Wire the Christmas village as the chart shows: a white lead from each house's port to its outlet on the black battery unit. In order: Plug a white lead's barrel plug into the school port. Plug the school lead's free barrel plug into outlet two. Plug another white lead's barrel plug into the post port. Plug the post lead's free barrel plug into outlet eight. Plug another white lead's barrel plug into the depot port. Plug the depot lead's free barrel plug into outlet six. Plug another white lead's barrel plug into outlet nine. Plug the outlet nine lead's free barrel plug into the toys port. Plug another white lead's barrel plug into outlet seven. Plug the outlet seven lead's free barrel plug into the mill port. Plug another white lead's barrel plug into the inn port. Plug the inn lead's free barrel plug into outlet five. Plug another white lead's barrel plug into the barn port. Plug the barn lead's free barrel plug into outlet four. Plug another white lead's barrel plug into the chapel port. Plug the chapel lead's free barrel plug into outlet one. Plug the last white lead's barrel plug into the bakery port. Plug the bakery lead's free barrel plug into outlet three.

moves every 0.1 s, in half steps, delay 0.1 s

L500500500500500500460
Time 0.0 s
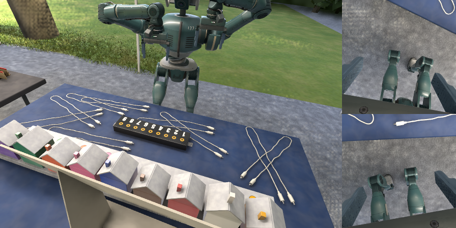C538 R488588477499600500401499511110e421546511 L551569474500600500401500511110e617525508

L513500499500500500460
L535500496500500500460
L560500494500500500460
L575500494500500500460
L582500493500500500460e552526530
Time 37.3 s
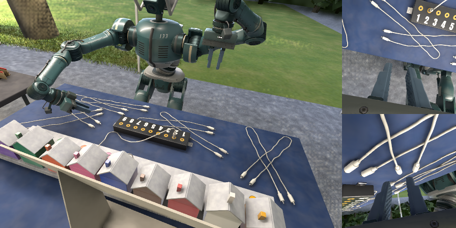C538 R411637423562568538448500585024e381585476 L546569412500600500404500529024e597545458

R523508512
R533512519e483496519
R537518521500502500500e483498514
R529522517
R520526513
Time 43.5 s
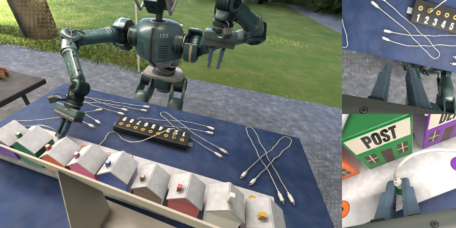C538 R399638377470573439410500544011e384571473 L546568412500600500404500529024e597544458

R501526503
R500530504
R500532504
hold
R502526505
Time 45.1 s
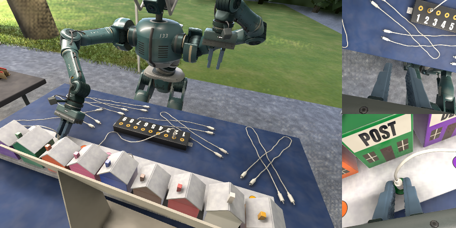C538 R399640376470573439410500544023e384571473 L546568412500600500404500529024e597544458

hold
R504490511
R511470525
R518446534505502498500
R521430538511506494500
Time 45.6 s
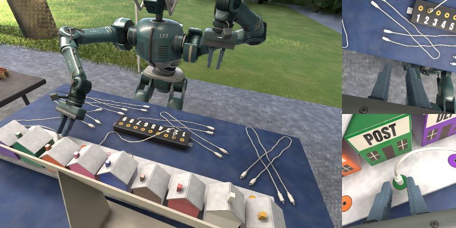C538 R401634381470574440410500544024e382567476 L546568412500600500404500529024e597544458

R516428538523512488500
R510440542535520480500
R506456551542522475500
R504472561543522471500e503482503
R500486568542522468500e494492508
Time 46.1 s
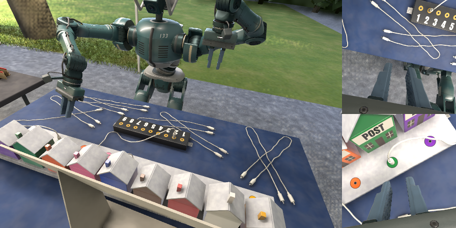C538 R403619394478593470419500558024e382558478 L546569412500600500404500529024e597545458

R501490572541524466500e489500510
R499496572540524465500
R498500569538522464500
R497502571536522463500
R499506572535522461500
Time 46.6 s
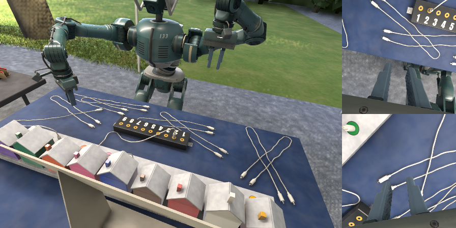C538 R403618413507600506433500574024e377561482 L546569412500600500404500529024e597545458

R501512571533524460500
R505522568531524459500
R509534559529522458500e473542527
R511546549526522457500e477548523
R513552534523522458500e485552515
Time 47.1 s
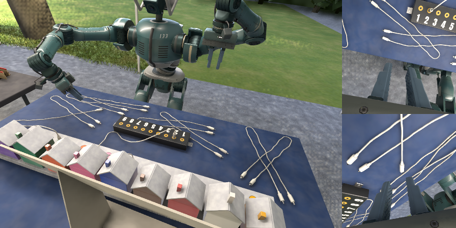C538 R404625430547584527450500587024e369572489 L546568412500600500404500529024e597545458

R514552522520520461500
R515546511515514472500
R512540508508506486500
R507526503502502496500
R504512502
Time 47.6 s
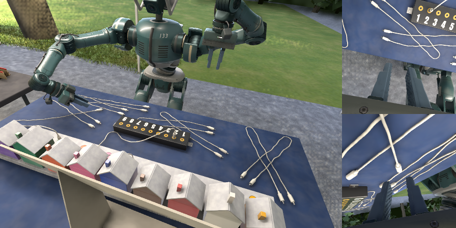C538 R407637433567568530459499591024e368582490 L546569412500600500404500529024e597544458

hold
R500500500500500500500
hold
R505502502
R516506507500502500500
R527512512
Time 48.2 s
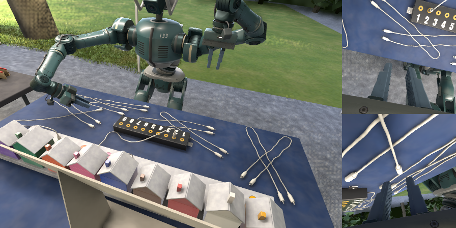C538 R409637434567568529460500592024e368583491 L546569412500600500404500529024e597544458

R538516517500504500500
R538520517
R528524515500504500500
R516524509
R509524504
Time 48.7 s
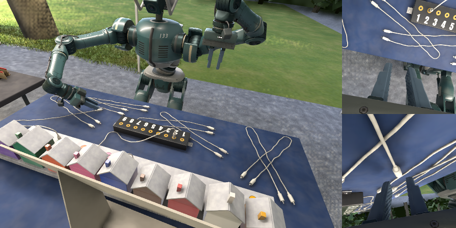C538 R417643438568568527463499593024e366585494 L546569412500600500404500529024e597544458

R504522500e503502497
R500518500
R498512499
R500510500
hold
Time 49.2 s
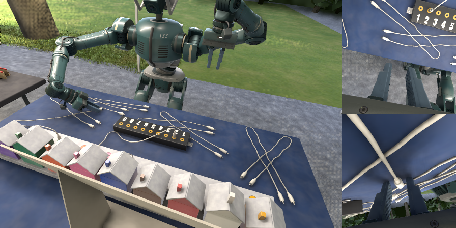C538 R417647438568568527463500593024e367586493 L546569412500600500404500529024e597544458

hold
R500500500500500500476
R503498499
hold
R501496498
R498486499
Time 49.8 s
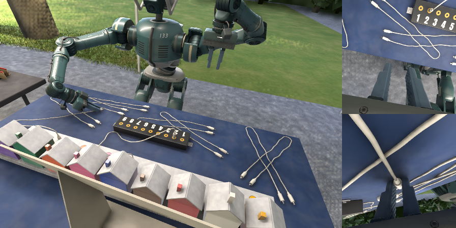C538 R418647438568568527463500593011e367586493 L546569412500600500404500529024e597544458

R500472500499500502500
R500456500495496511500
R502440496490490522500
R505424489485486533500
R512416479482484540500e513426480
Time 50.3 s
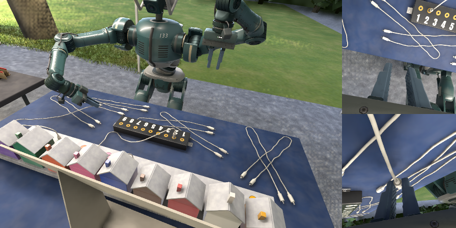C538 R418636437558577526459500591011e366577494 L546569412500600500404500529024e597544458

R525428454479482543500e535426456
R537450431477482542500e554440438
R544472417474482543500e570454426
R547490409472482542500e583458425
R550500406470482543500e590468430
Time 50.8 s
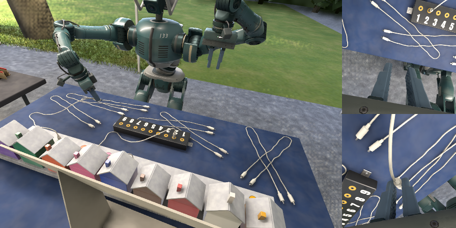C538 R427622421520597514444499583011e381561477 L546568412500600500404500529024e597544458

R551500405468482543500e596474437
R553500405467482540500e598478447
R556500409465480539500
R568500430463480538500
R580502459462482536500
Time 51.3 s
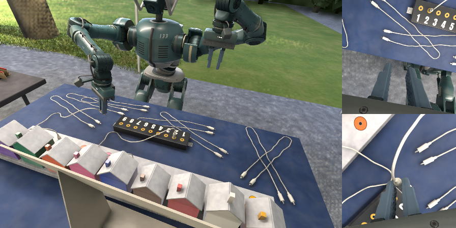C538 R442621397482597484431499572011e408556464 L546569412500600500404500529024e597545458

R585502501461482533500
R579504535465482530500e557462499
R565516546469484526500
R550528540473488521500
R529536524484492512500
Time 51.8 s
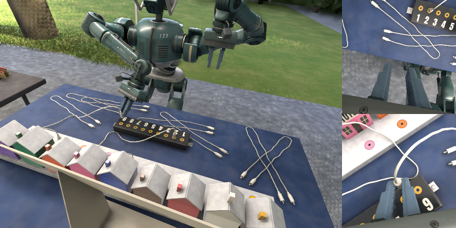C538 R462624401462578450421500561011e424550462 L546568412500600500404500529024e597544458

R511534509
R501522503500500500500
hold
hold
R500500500
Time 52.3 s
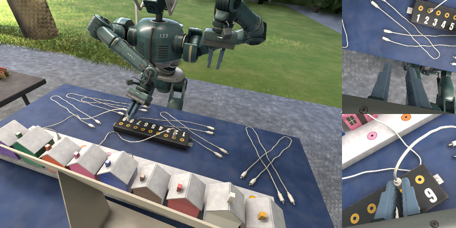C538 R464630403460574446419500559011e426552461 L546569412500600500404500529024e597545458

hold
R500502500
R499510502499500502500
R497518503
R498522504
R499520502
R500518500
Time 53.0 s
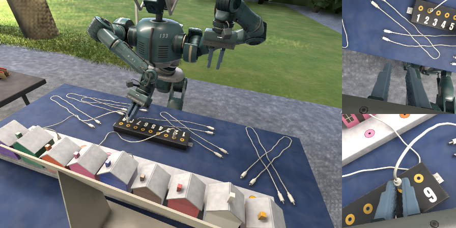C538 R464634404460574446419500559011e426554460 L546569412500600500404500529024e597545458

R500516500
R501516503501500498500e493520495
R501514503e487526494
R501516503503500497500e491520496
R503518503
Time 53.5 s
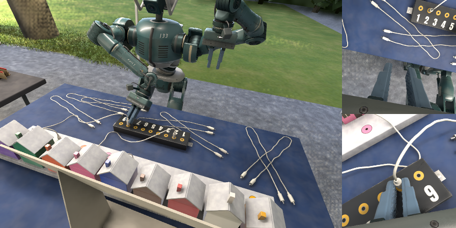C538 R464637404460573445420500559011e425559459 L546568412500600500404500529024e597544458

R502520505
R502522505505498498500
R502522505
R502516505
hold
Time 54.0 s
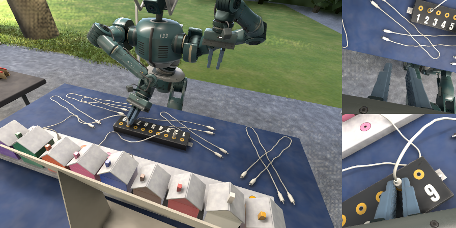C538 R463638404460573445419500559011e425559459 L546568412500600500404500529024e597545458

hold
R503512503503500497500
R501508503503500499500
R502502501
R502498501500500500500
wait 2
R502498501500500500513
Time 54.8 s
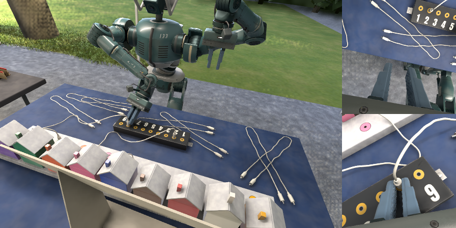C538 R463638404460573445420500559011e425559459 L546569412500600500404500529024e597545458

hold
hold
hold
R499496502
R510480513
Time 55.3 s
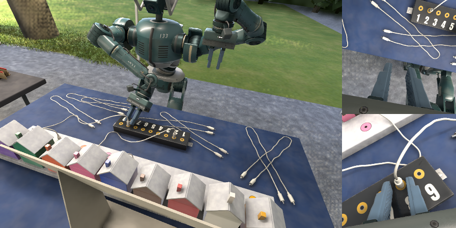C538 R464638404460573445419500559024e425559459 L546568412500600500404500529024e597544458

R521458527501500498500
R527438534506506496500e504460511
R520428533512516492500e501458513
R493436525519528482500
R460454515524538476500
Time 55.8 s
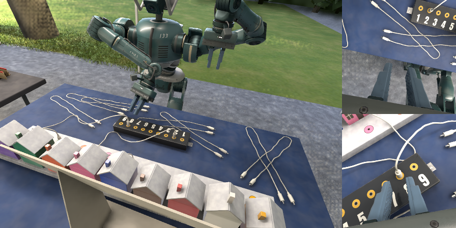C538 R469624412459578453424500565024e423551462 L546569412500600500404500529024e597545458

R438472507526542472500
R430488504525542469500
R427498502521540468500
R425502502519540467500e423518521
R423502501515540465500e423520525
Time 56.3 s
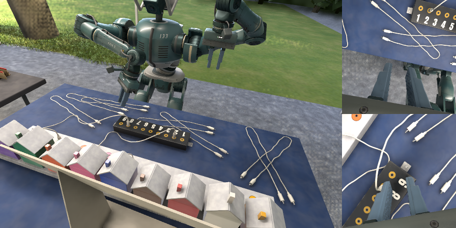C538 R451618413473595486454500589024e403554466 L546569412500600500404500529024e597545458

R426502500514542464500e423524531
R426502500509542465500e425524537
R426502500507540464500
R428500501504540462500
R425502502502540461500
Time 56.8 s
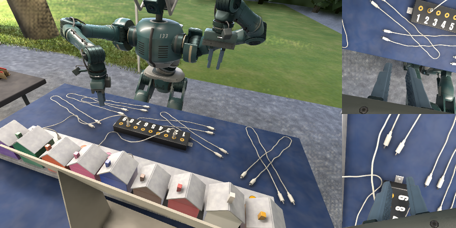C538 R431618413505600501491500600024e383561476 L546569412500600500404500529024e597545458

R426508500499540462500
R428516499495542463500
R441532496492540464500
R454548495491540465500
R476556494490536469500e466542546
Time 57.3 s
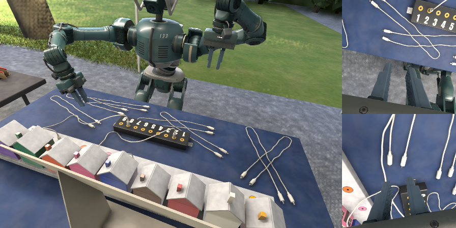C538 R412623412538592489529500596024e367573492 L546568412500600500404500529024e597545458

R496554494487530475500e474536543
R505546493491520485500e487530525
R506538496497510492500e496522509
R505520498e500508500
hold
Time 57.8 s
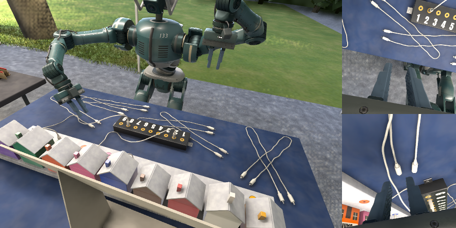C538 R411635410549583474548499588024e364579497 L546569412500600500404500529024e597545458

hold
hold
R510506493500500500496
R520514489
R528522486499502502500
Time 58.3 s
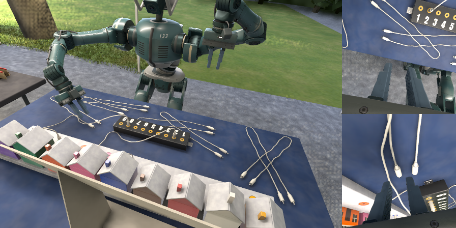C538 R413636409549583474548499588024e365580495 L546568412500600500404500529024e597545458

R531528485
R525530487500502500500
R517530490
R509526495
R503522499
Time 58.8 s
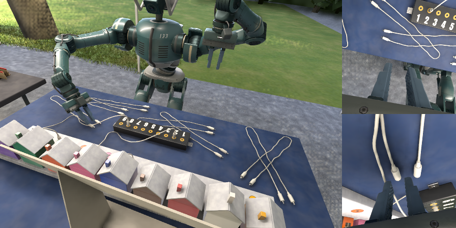C538 R419644406549583473549499587020e368583491 L546569412500600500404500529024e597545458

R500518500
R500516500
R500512500
R499510502
hold
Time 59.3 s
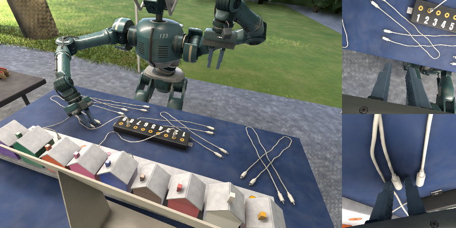C538 R419647406549583473549500587019e368585491 L546568412500600500404500529024e597545458

hold
R500504500502500501481
R503500499
hold
R502498501
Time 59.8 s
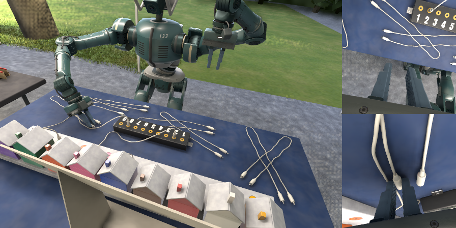C538 R420647406549583473549500587011e368585491 L546569412500600500404500529024e597545458

R500488500
R501474498
R501456498505492509500e506466485
R500440500511484520500
R501422498514476532500
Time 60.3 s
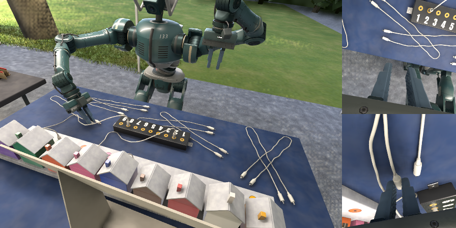C538 R420638406544587479544500590011e370578488 L546569412500600500404500529024e597545458

R499410497516470538500
R495406496516468542500
R490408493514470543500e556428457
R469420486509470543500e556434462
R449436477507468543500
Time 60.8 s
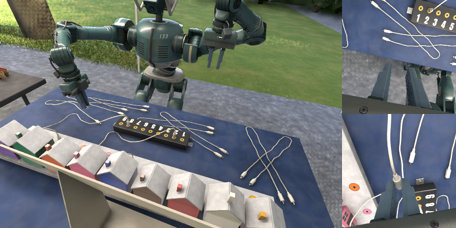C538 R417614404510599498517500599011e383560476 L546568412500600500404500529024e597544458

R431462467505468544500
R420480462502470545500
R414492462500470544500
R414498462498468545500
R414502462495468546500
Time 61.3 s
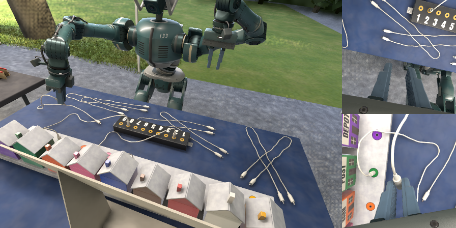C538 R396608395470595497488500599011e393556470 L546569412500600500404500529024e597544458

R412506461491468544500e500498500
R417518461488468543500e489502506
R422532463486468542500e478512510
R440556473484468541500e473516512
R460576482482468540500e468532512
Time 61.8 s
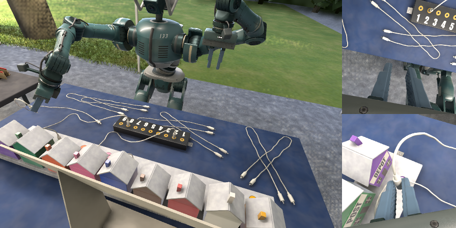C538 R375615385439575474460500592011e391558471 L546568412500600500404500529024e597544458

R482582492482470536500e464552512
R495576498483474528500e470556509
R500558500488484517500e482544507
R502540501e496528500
R502522501
